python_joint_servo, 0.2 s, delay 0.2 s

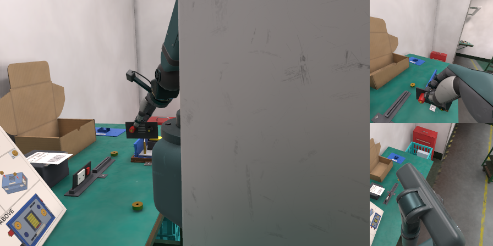R joints -77 56 85 -12 47, 192 720 152, -34 46 -82, 75 66 6, 0, tips 15 41 124, 21 54 125, 4 56 125. Torso joints 719. Base. Camera -251 -18 376, 62 74 -26, 76 -65 -1
arm.servo_j([-1.342, 0.982, 1.476, -0.218, 0.816])
arm.gripper.move(0.000)
arm.move_thumb(0.015, 0.041, 0.124)
arm.move_index(0.021, 0.054, 0.125)
arm.move_middle(0.004, 0.056, 0.125)
torso.move(0.719)
base.move(0.000, 0.000, 0.000)

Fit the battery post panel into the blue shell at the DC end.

arm.servo_j([-1.291, 1.138, 1.166, -0.021, 0.838])
arm.move_thumb(0.016, 0.052, 0.120)
arm.move_index(0.020, 0.045, 0.122)
arm.move_middle(0.004, 0.052, 0.124)
